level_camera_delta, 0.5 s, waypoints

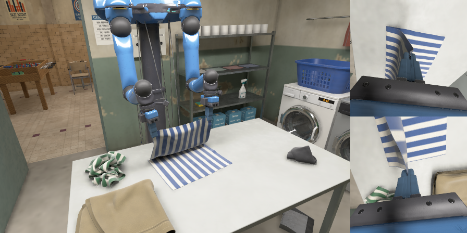R -114 447 848, 14 99 -4, 50 -10 -86, 2. L 168 447 1015, -4 99 -14, 52 -10 -85, 2. Base. Camera 1476, -1 39 92, 100 3 0

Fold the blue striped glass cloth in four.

R518533463508499500498 L519533464505501508498 B500500500
